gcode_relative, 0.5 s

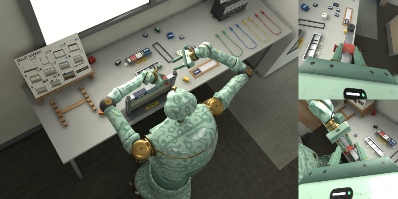R 437 -235 1139, 33 68 -65, 90 -44 0, 46. L 450 -186 1009, 1 -76 -66, -100 -1 0, 33. Base. Camera -273 558 2642, 35 -31 -88, -55 -83 8

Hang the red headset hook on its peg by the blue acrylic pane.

T2 G91 G1 X0.1 Y-0.7 Z-8.5 A0.0 B0.0 C0.0 S0.0
